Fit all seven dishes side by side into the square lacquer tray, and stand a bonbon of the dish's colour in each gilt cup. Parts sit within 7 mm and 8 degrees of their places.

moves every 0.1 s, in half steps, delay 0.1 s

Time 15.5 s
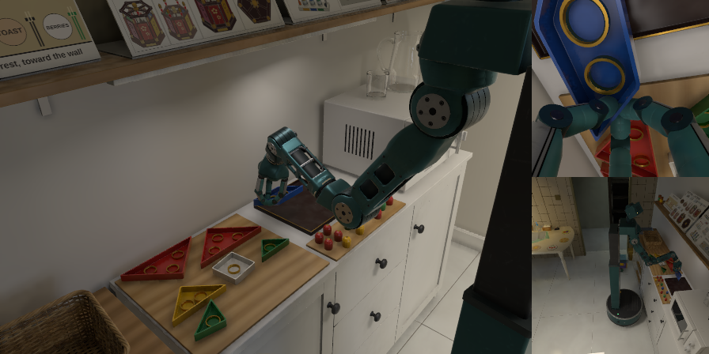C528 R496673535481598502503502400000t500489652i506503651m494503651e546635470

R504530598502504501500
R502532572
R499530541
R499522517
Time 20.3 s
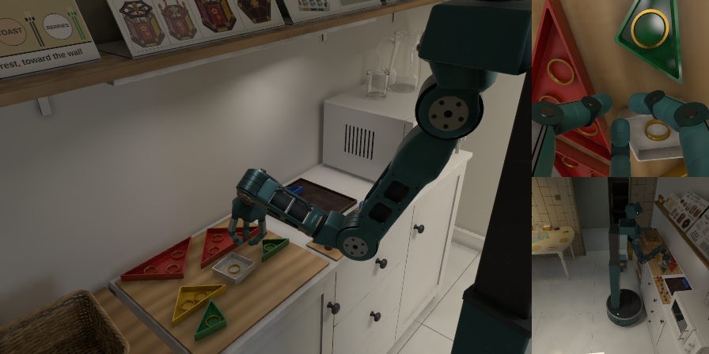C528 R477679484485598512502512401018t500483652i515509652m485509652e546645440

R468502379501500498500
R468504379
R468504379501498498500
R470504380501498498500
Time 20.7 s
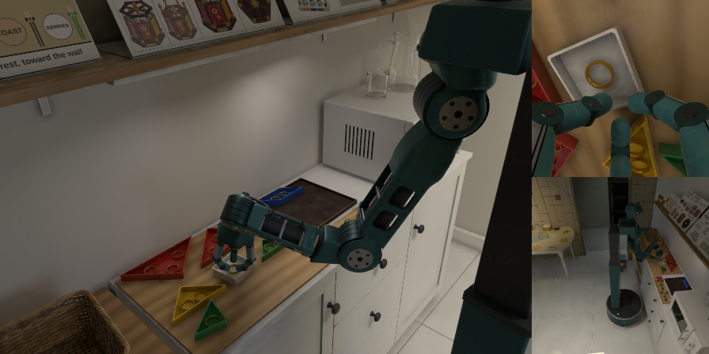C528 R470679458486598513502514401018t500483652i515509652m485509652e542644431

R470504386501500498500
R475502406501500498500
R483502433
R491502464
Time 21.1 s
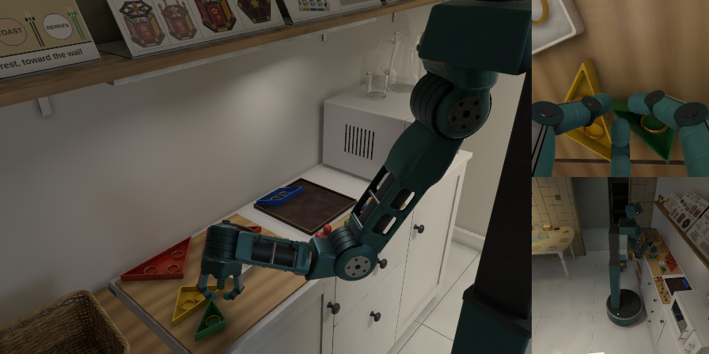C528 R465680437487598515503516401018t500483652i515509652m485509652e537641422

R498500487
hold
hold
R500500500
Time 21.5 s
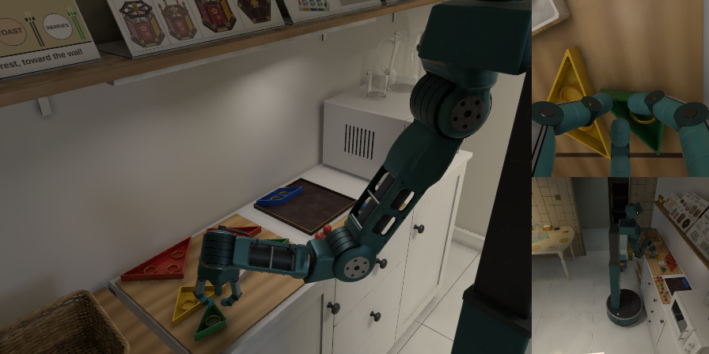C528 R465680435487598515503515401018t500483652i515509652m485509652e536641422

R500504500
R500520500
R500536500
R503538500
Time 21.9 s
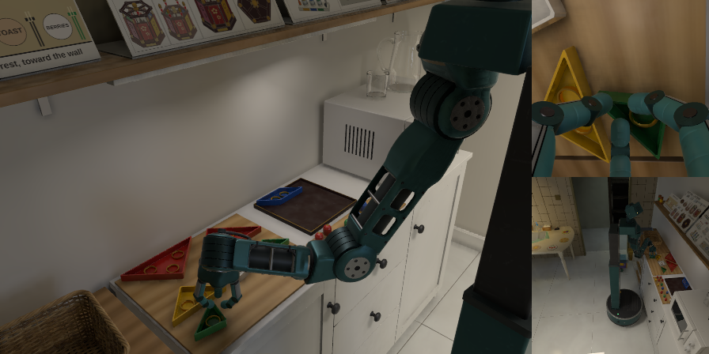C528 R465684435487598515503515401018t500483652i515509652m485509652e537641422

R501528498500498500500
R500516500
hold
hold
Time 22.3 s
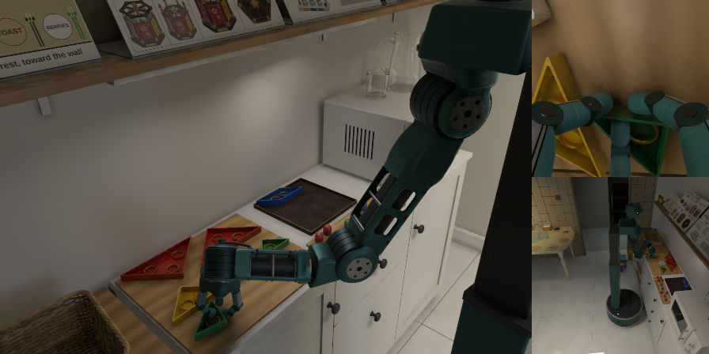C528 R465688435487598515504515401018t500483652i515509652m486508652e537641422

hold
Rt500505500i496497500m504498500
hold
Rt500505500i495497500m504498500
Rt500505500i495497500m504497500
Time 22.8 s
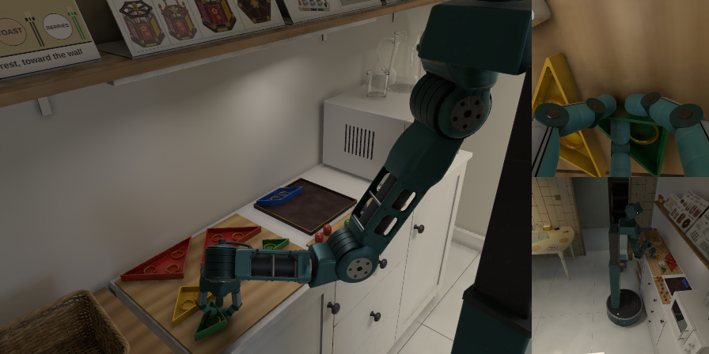C528 R465688435487598514504515401009t500487653i511506653m488507653e538642422

Rt500505500i495497500m501500500
Rt500506500i499499500
Ri498499499m502499499
Rt500508495i489493493m513493493
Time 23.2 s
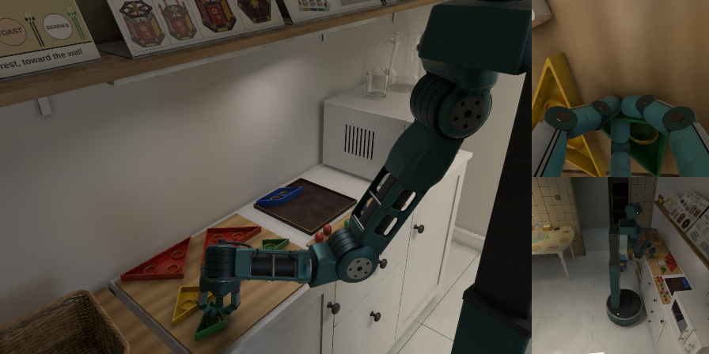C528 R465688435487598515504515401005t500492654i509505653m488507653e537642422

Rt500515490i479488486m522487486
Rt500520486i474485479m528484479
R500494500t500519487
R500484500
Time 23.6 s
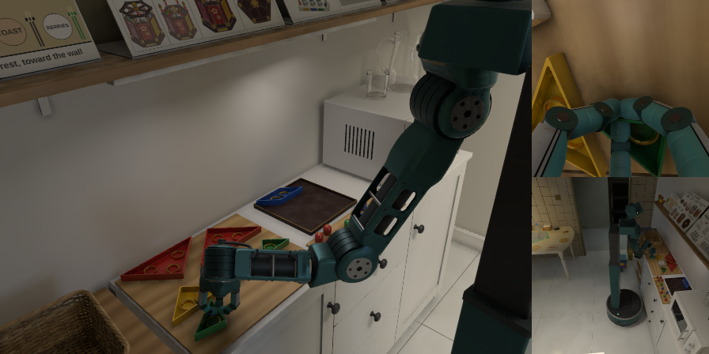C528 R465688435487598514504515401000t500494651i506503651m490506652e537641422

R500470500t500519488m527484480
R500460500
R512462526500504500500
R535476574500510500500
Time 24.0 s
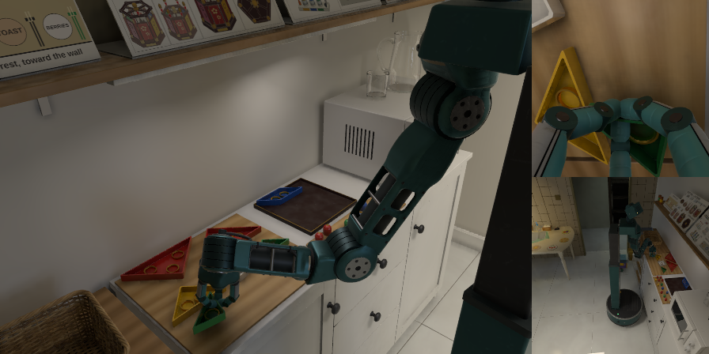C528 R466680437487598515503515401000t500494651i506503651m490506652e537641423

R553488610498514499500
R557492621500514500500
R556494620500514500500
R555498617501514498500
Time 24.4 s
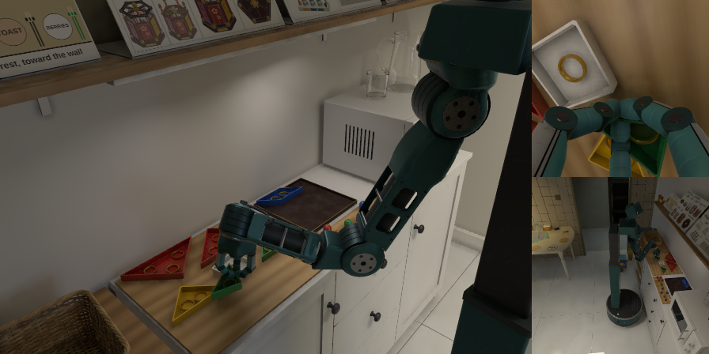C528 R478678462488598515492514401000t500494651i506503651m490506652e545645432

R555498617503514500500
R557498619503514500500
R556498620500514500500
R556500620500516500500
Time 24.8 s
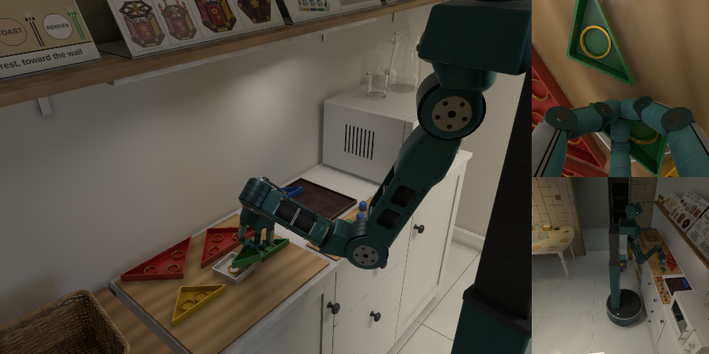C528 R490678488490598516482514403000t500494651i506503651m490506652e550647440

R554500619503516500500
R555500617503514500500
R555500617501514498500
R554502619500514500500
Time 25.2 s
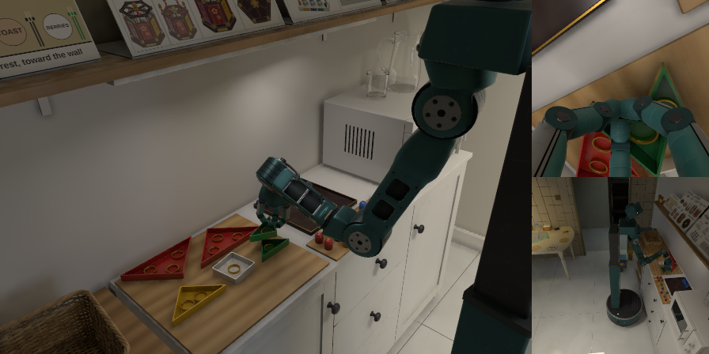C528 R502678514492598517471514405000t500494651i506503651m490506652e551645450

R554502619502514501500
R556502620503514500500
R554502619503516500500
R554502619503516500500
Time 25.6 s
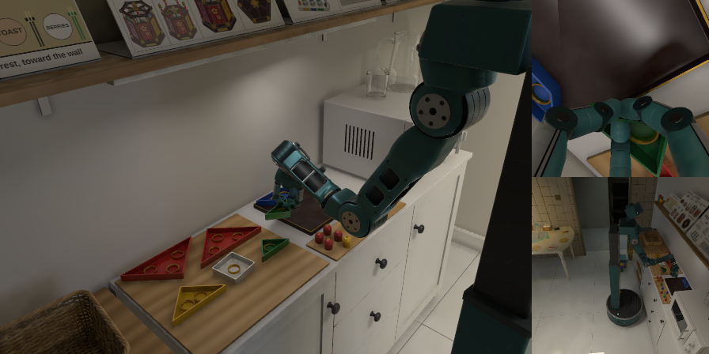C528 R514679540494598518461514409000t500494651i506503651m490506652e551640463

R554504616503514500500
R551506613500512500500
R542506593500510500500
R527504562503508500500
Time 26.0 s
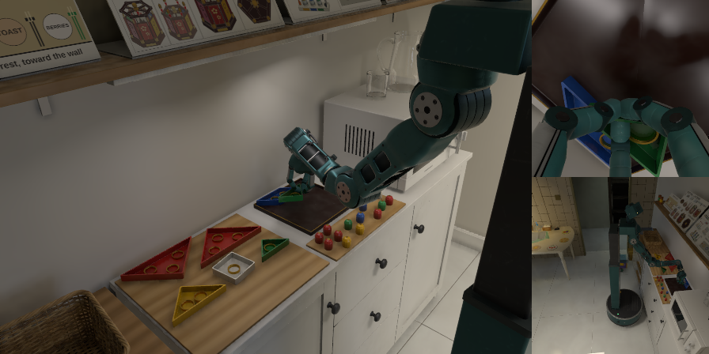C528 R526680563496598518453514413000t500494651i506503651m490506652e551631480

R513504532
R502502510502502501500
hold
hold
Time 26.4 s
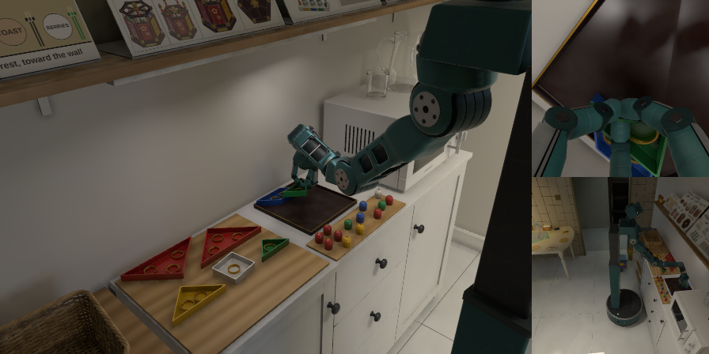C528 R528681567496598519451514414000t500494651i506503651m490506652e551628483

hold
R497506503497498500500
R497512503492496501500
R500518503
R499520502
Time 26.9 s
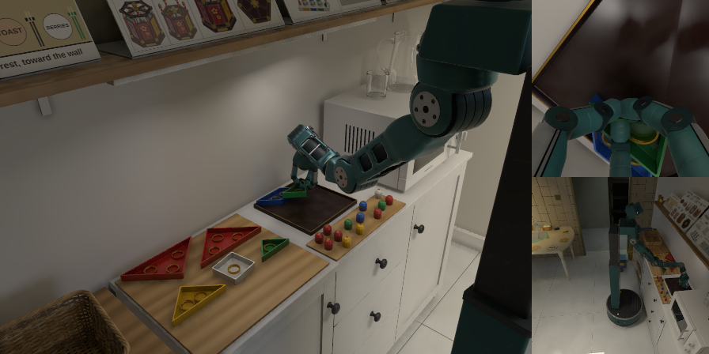C528 R527683568496599515452511413000t500494651i506503651m490506652e551626485

R496516502
R495506503
R496504502
R499506502
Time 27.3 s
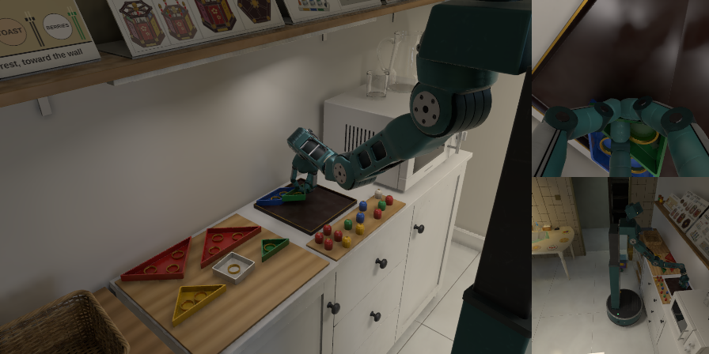C528 R527686568496599515452511413000t500494651i506503651m490506652e550625485

R499508502
R500512500
R501512498
R501510498
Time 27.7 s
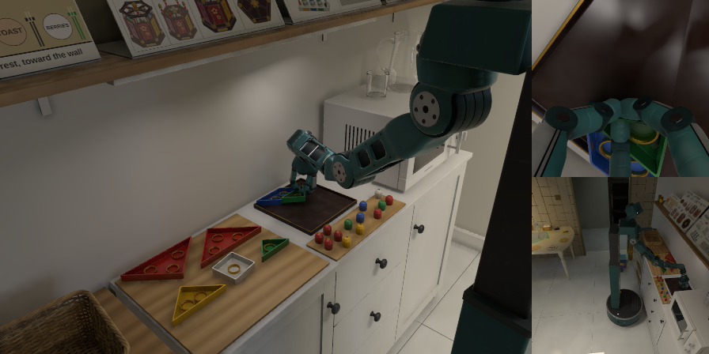C528 R527688568496599515452511413000t500494651i506503651m490506652e550625486

hold
hold
hold
R500500500t500516489i478487483m525486482
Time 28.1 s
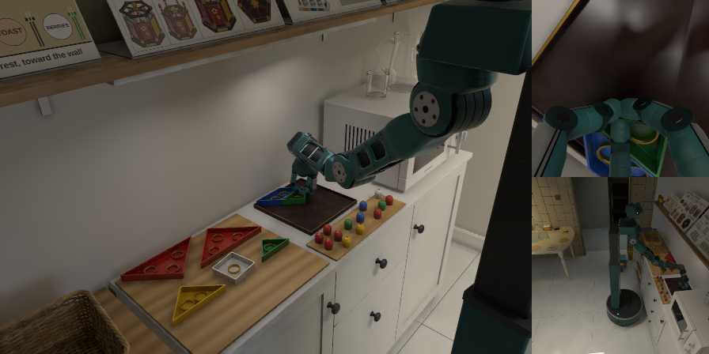C528 R527689568496599515452511413000t500494651i506503651m490506652e550625486

Rt500506495i490494492m514492491
Rt500494500i504502499m500500498
Rt500490501i509505501m495503500
Rt500489502i510506502m495503500
Ri509505502
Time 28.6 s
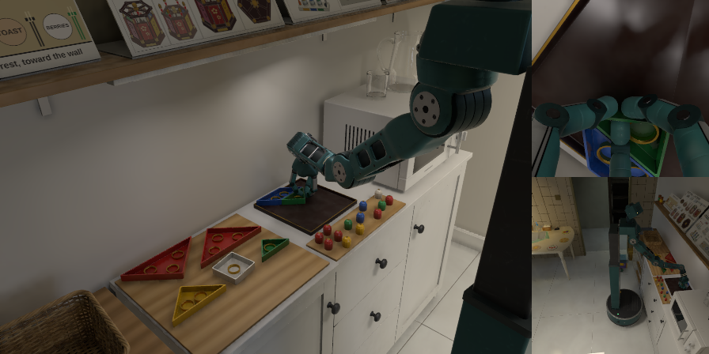C528 R527689568496599515452511413015t500484652i513507652m486508652e550625486

Rt500498501i503502501
Rt500501500
R500496500i499499500m500500501
R500488500
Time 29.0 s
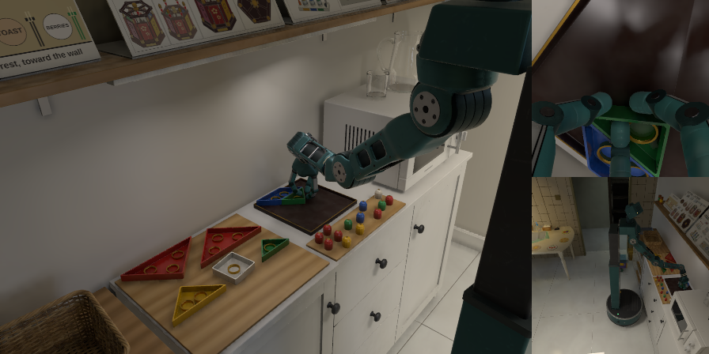C528 R527689568496599515452511413020t500482653i516509653m485509652e550625486

R500478500
R500468500
R488470477500492500500
R468482439499480502500
